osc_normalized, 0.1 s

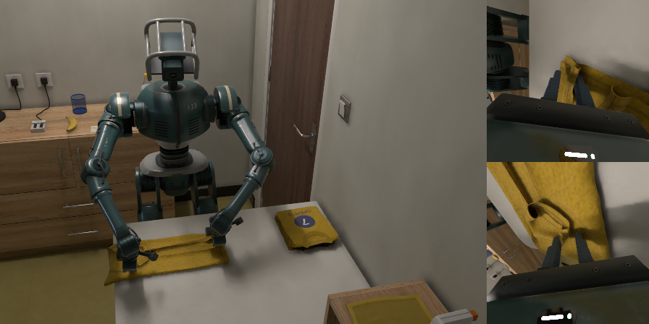R 474 -229 814, -54 1 -84, 84 -11 -53, 27. L 373 102 807, -66 1 -75, 75 0 -66, 27. Base. Camera 1891 -203 2077, -83 22 -51, 24 97 3

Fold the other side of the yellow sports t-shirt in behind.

[0.009, 0.000, 0.013, 0.002, -0.016, 0.000, 0.43, 0.010, 0.001, 0.013, 0.001, -0.022, 0.000, 0.43, 0.000, 0.000, 0.000]
